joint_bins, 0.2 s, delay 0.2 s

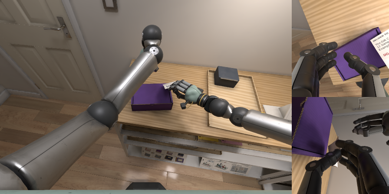R joints 42 62 -79 106 10 2 59, 604 -142 961, 68 69 -24, 17 17 97, 0, tips 0 -7 144, 23 -1 144, 0 6 147, -23 2 146. L joints 51 -13 -34 61 39 -100 52, 707 -13 996, 29 5 -95, -54 -82 -21, 14, tips 0 17 145, 23 -15 146, 0 -15 146, -23 -15 147. Torso joints 789. Base. Head 0 53. Camera 130 -3 1507, 60 0 -80, 0 -100 0

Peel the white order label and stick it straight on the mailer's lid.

132 113 130 123 121 123 127 0 128 128 128 128 128 128 128 128 128 128 128 128 128 128 128 128 128 128 128 29 128 128 128 128 128 128 128 128 128 128 128 128 128 128 128 128 128 128
